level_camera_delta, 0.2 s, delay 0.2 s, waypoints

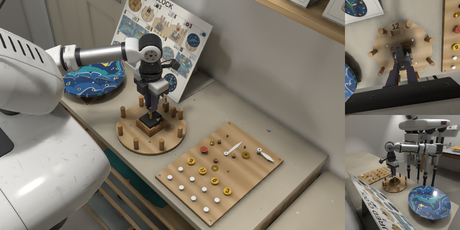R -53 922 944, -1 100 -1, 69 0 -73, 19. Base. Camera 1020, 1 72 70, 100 -2 0

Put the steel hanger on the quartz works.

R499511500501501499490 B500500500
